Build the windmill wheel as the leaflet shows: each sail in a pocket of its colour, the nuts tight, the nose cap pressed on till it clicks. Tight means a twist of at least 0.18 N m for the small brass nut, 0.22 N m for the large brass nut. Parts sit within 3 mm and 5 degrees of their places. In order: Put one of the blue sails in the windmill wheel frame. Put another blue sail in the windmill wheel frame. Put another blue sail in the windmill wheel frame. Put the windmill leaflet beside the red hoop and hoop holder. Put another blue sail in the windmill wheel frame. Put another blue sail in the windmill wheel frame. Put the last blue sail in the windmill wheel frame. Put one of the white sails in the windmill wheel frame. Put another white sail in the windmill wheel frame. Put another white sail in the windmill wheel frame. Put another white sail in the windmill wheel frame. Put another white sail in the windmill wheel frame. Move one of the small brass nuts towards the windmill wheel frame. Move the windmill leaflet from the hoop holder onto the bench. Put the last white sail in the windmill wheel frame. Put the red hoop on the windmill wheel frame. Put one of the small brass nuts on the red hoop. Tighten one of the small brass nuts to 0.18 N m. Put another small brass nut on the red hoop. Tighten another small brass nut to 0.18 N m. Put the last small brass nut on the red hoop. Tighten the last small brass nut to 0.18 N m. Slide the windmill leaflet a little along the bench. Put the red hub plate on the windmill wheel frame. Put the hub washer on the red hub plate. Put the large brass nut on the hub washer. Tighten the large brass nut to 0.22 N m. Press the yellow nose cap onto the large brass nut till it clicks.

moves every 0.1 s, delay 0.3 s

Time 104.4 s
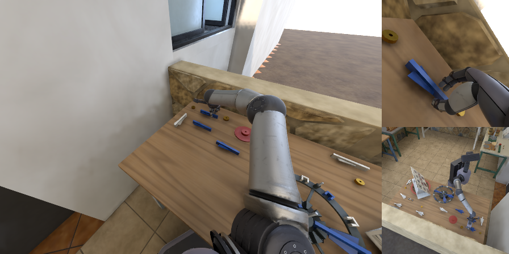C546 R529629401500600500553500585024t513521604i520557605m505558605r491534555e545556315 E474546

Ri500494499m500496500
Rt500504500i500494499m500496500
Rt500504500i500494500m500496500
Rt500499500i499500500m500496500
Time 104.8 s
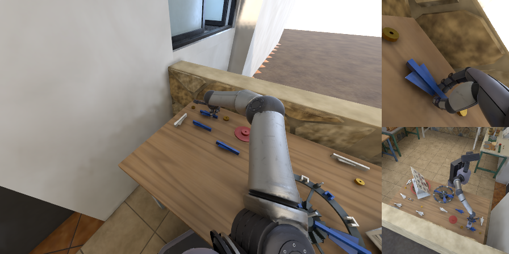C546 R529630401500600500553500585014t513524604i520549606m505553605r491534555e544557316 E474546

Rm500496501
Rt500495500i500513499m500510500
Rt500492500i500516499m500513500
Rt500493500i500513500
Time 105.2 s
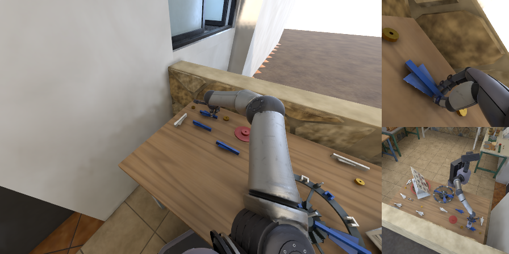C546 R529630401500600500553500585010t513525605i520547606m505548605r491534555e544557316 E474546

Rt500497500i500505500
hold
hold
hold
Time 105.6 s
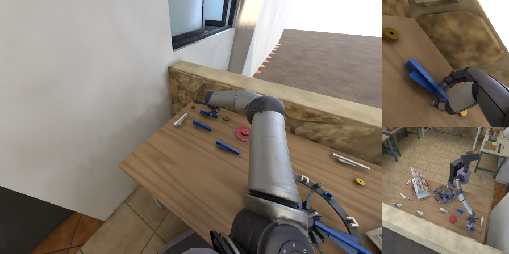C546 R529630401500600500553500585030t513518605i520561605m505560605r491534555e544557316 E474546

hold
R499485499t500496500i500504500m500504500
R499472499500499500500
R499466498500498500500
R499471497e508490494
R499482498500498499500
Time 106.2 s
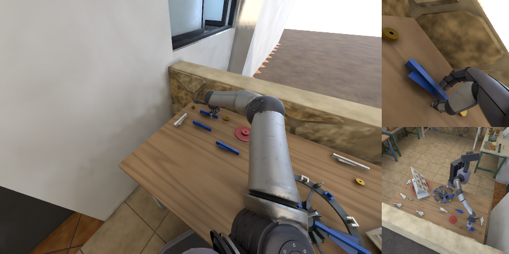C546 R529628401500600500553500585033t513516605i520563605m505562605r491534555e545555315 E474546

hold
R500496499
hold
hold
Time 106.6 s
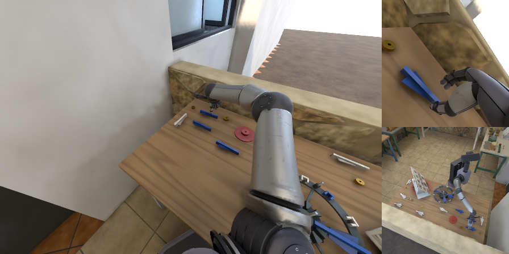C546 R529619400500600500551500586038t513514605i520565605m505564605r491534555e547553314 E474546

hold
R499511499t500507500i500495500m500495500
R499522499500500501500
R500530499i500495500m500495500
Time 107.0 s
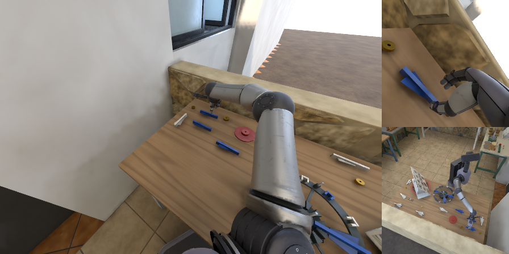C546 R529619400500600500550500586038t513514605i520565605m505564605r491534555e547552313 E474546

R500528499t500505500i500495500m500495500
R500519499t500505500i500495500m500495500
Rt500505500i500495500m500495500
Rt500504500i500495500m500495500
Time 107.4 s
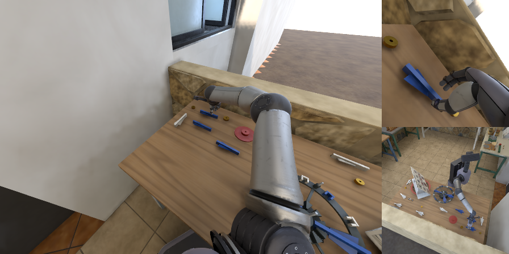C546 R529625400500600500550500586027t513520605i520560605m505560605r491534555e546555314 E474546

Rt500505500i500495500m500495500
Rt500505500i500495500m500495500
Rt500505500i500495500m500494500
Rt500505500i500495500m500497500
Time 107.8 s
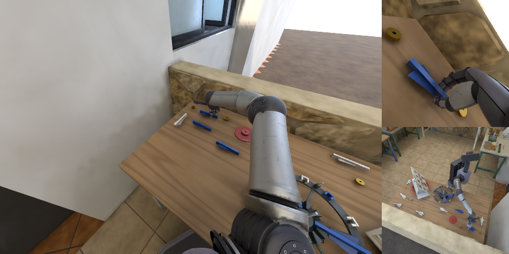C546 R529630400500600500550500586016t513526605i520554605m505554605r491534555e545557315 E474546

Rt500503499i499499500
Rt500508497i499498499m500497498r500500499
Rt501513495i498495498m499494497r500500497
R500498499t501515494i499493497m499493496
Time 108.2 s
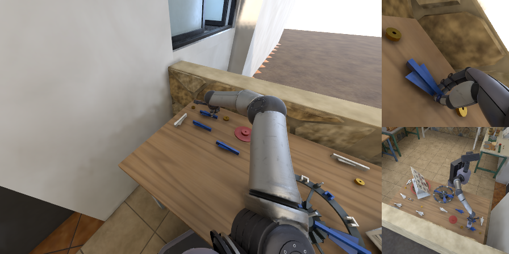C546 R529630400500600500550500586008t513529606i521549606m505549606r491534555e545557315 E474546

R500496499m499492496
R500488499t501513495i499492497r500500498
R499476499r500500498
R499461499r500500498e507487493
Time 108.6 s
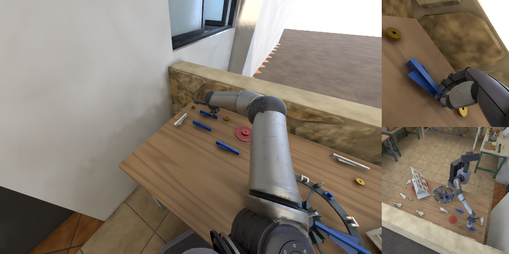C546 R529630400500600500550500586005t513531604i520550605m505549606r491534553e545556315 E474546

R499449498
R500443498r500501498
R500442498
R499453499
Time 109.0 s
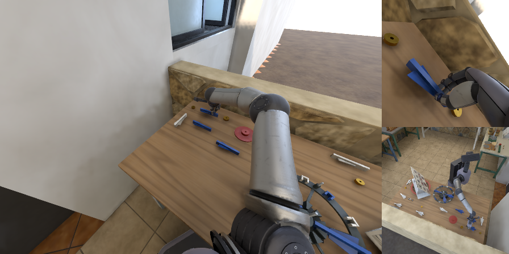C546 R529622400500600500550500586005t513531604i520549605m505549605r491534551e547553313 E474546

R499471499r500501498
R499487499
hold
hold
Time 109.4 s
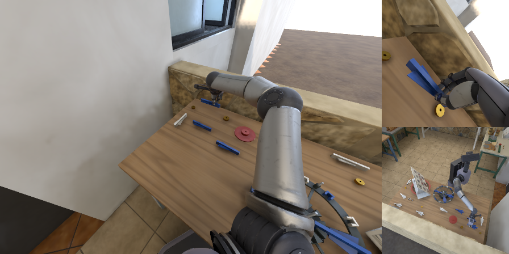C546 R529605400499600500550500586005t513531604i520549605m505549605r491535549e547547311 E474546

hold
hold
B495504493
B488512482
B479522468
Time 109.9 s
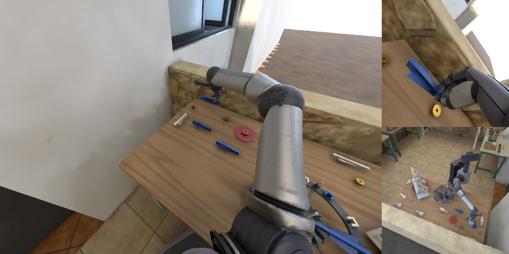C546 R529603400500600500550500586005t513531604i520549605m505549605r491536547e547547311 E474546

B471531456
B464538445
B459544437
B456548431
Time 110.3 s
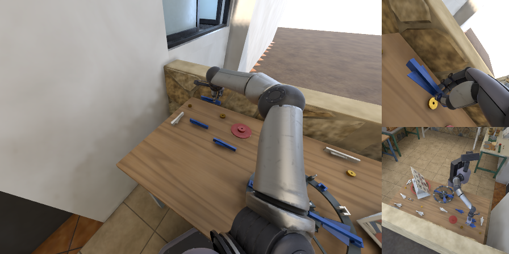C546 R528603400500600500550500586005t513531604i520549605m505549605r491536547e548546306 E474546

B455550428
B455550428
B456548431
B460544437
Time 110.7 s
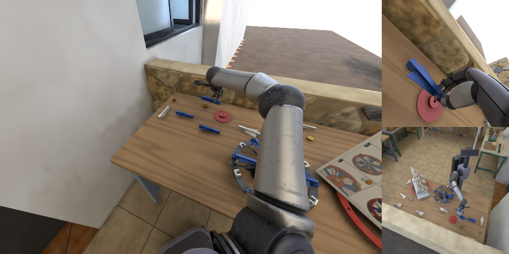C546 R528603400499600500550500586005t513531604i520549605m505549605r491536547e548547306 E474546

Rt500513496i498492497 B465537446
B472530456
B479521468
B488512481
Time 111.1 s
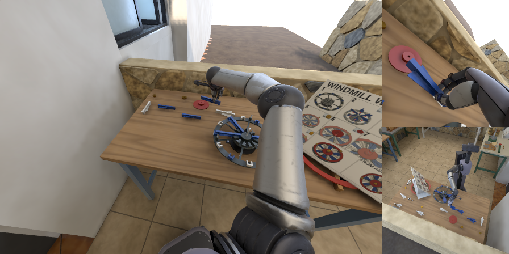C546 R528602401499600500550500586005t513531604i520549605m505549605r491536547e548547309 E474546

hold
hold
hold
hold
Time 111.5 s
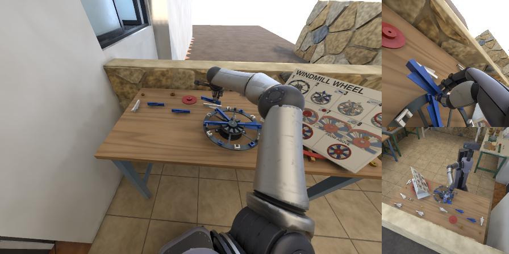C546 R529602401499600500550500586005t512531604i519549605m505549605r491536547e548547312 E474546

hold
hold
hold
hold
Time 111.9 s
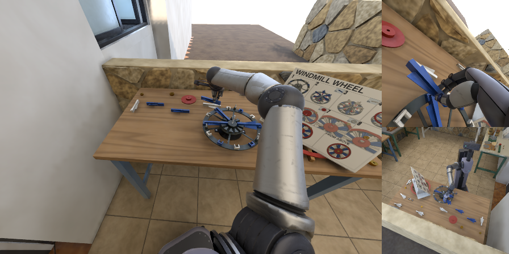C546 R529603400500600500550500586005t512531604i519549605m505549605r491536547e547547311 E474546

R501494489499494500500
R502490479498488501500
R504489468497482501500
R504493461497479502500
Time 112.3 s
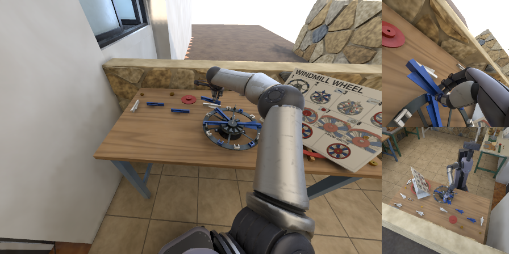C546 R529603400500600500550500586005t512531604i519549605m505549605r491536547e548547310 E474546

R504497458496477502500
R504499458496476502500e548509473
R504499460496476501500e545515475
R503499462496476501500e541520477
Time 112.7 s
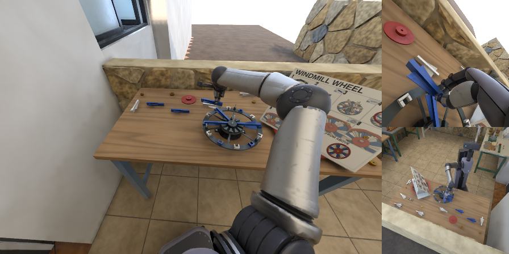C546 R530600390499600497533503594005t512531604i519549605m505549605r491536547e561544303 E474546

R503499464495475500500e536525480
R503499466495475500500e533534484
R504499470495475500500e528540488
R504499474495476500500e523542491
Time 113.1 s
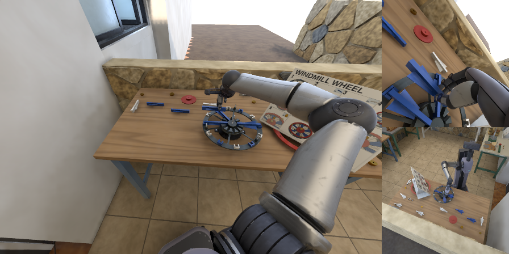C546 R531601377499600492506508600005t512531604i519549605m505549605r491536547e575549295 E474546

R505499477496476499500e517538493
R505499480496476498500e512532495
R506500482496476498500e508523496
R506500485495476498500e505515497
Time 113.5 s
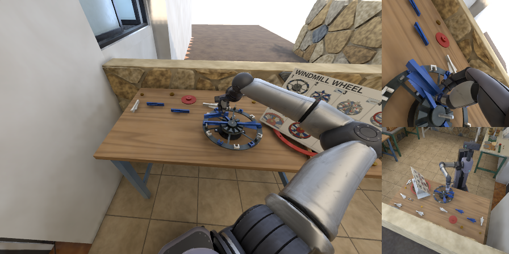C546 R533600368502599487478513597005t512531604i519549605m505549605r491536547e584562291 E474546

R506500489496476498500
R506499491496476498500
R505499493496476498500
R506501495496476497500
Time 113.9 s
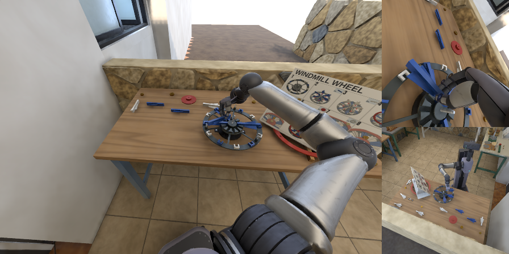C546 R535601362508598484453518586005t512531604i519549605m505549605r491536547e586569290 E474546

R505506496497476497500
R505512496498477497500
R504523496498482498500
R503530497498488498500
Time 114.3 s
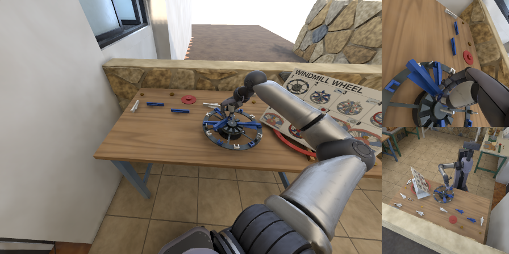C546 R538601360515597483431523569005t512531604i519549605m505549605r491536547e585568291 E474546

R501525498499494499500
R500514499
hold
hold
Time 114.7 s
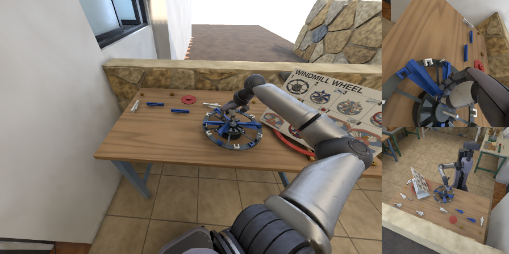C546 R539608359521597484420526554005t512531604i519549605m505549605r491536547e585569291 E474546

hold
hold
hold
R499499500
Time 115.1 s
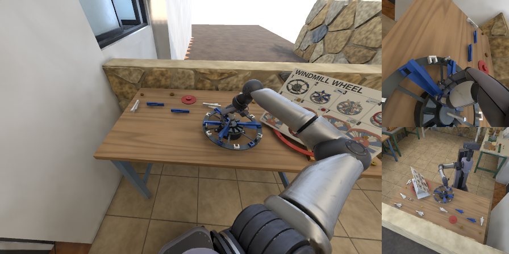C546 R540611359521597485419526553005t512531604i519549605m505549605r491536547e586570291 E474546

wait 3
R500500500502500503500
R500501499503500506500
R501502499505500508500
R501502498505499509500
R501502498505499509500
R500503498504499508500
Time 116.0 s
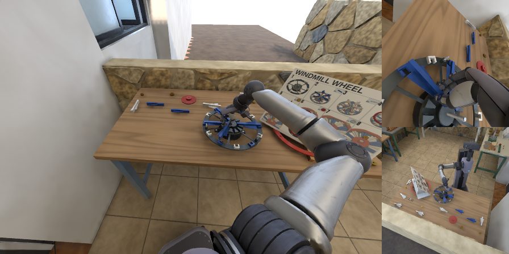C546 R540611359517598487418522553005t512531604i519549605m505549605r491536547e586571290 E474546

R500505498503500506500
R499507499
R499508500
R499509500
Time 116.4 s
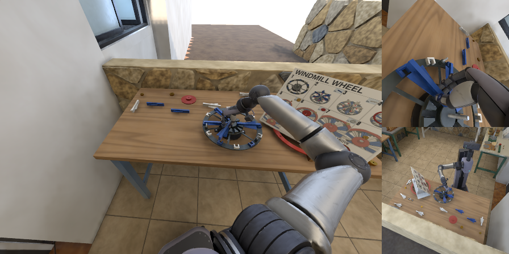C546 R540612359507599492416510554005t512531605i519549605m505549605r491536547e589578286 E474546

R499509499
R500509499
R500508499
hold
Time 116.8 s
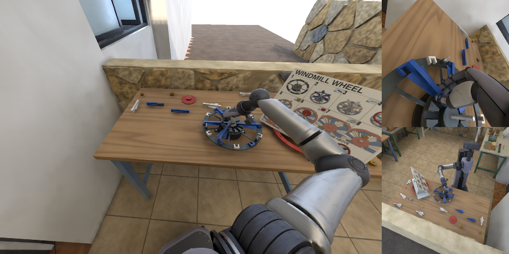C546 R540615359506600493416508554005t512531605i519549605m504549605r491536547e589580286 E474546

hold
R500496499
R500489499500501499500
R499487499
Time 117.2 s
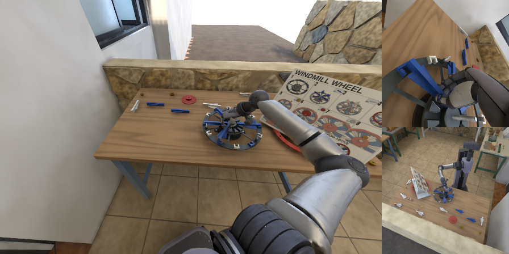C546 R540616359505600494416508554005t512530605i519548605m504548605r491536547e590580286 E474546

hold
hold
hold
hold
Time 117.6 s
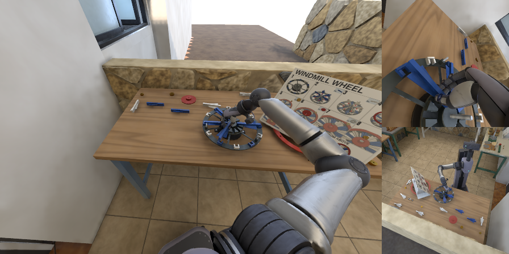C546 R539613359506600494417508555005t512530605i519548605m504548605r491536547e590580286 E474546

R500502500500500502500
R500505500501500503500
R500509499
R500511499501500502500
R499511499
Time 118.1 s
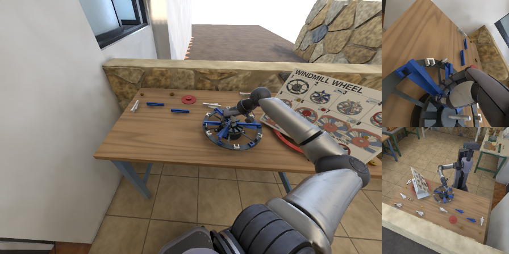C546 R540613359505600494417507555005t512530605i519548605m504548605r491536547e590580285 E474546

R499510499
hold
Ri500494498m500495498
R500507500
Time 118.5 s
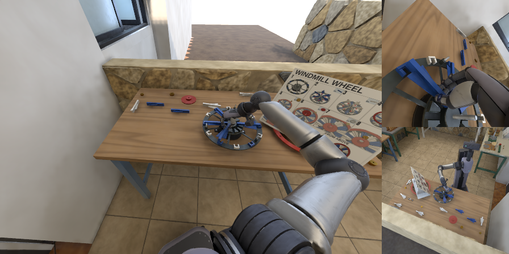C546 R539616359503600495416505555005t512530605i519548605m504548604r491536547e590582285 E474546

hold
hold
R499497499499499500500
R499489499500499500500
R499487500
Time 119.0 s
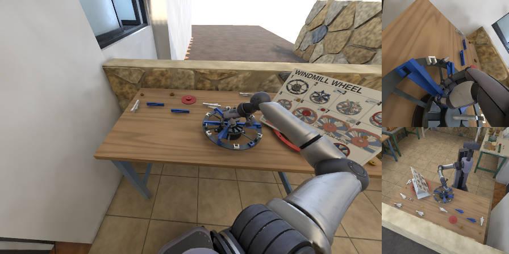C546 R540616360502600496417504555005t512530605i520547604m505547604r491536547e590582285 E474546

Rt501515494i498495498
R499494499
hold
hold
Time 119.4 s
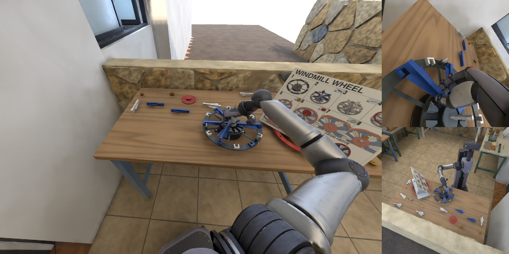C546 R539613359502600496416504554005t512530605i520548605m505548605r491536547e590581284 E474546

hold
R499501499501501503500
R500503499502502505500
R500506498503502506500
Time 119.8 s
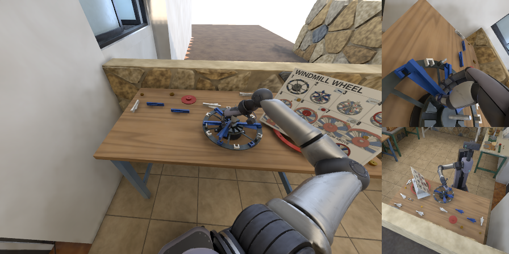C546 R539613359502600496416504554005t512531604i519549605m505549605r491536547e590581285 E474546

R500509498503502505500
R500511499
R500512499
R499509499500500501500
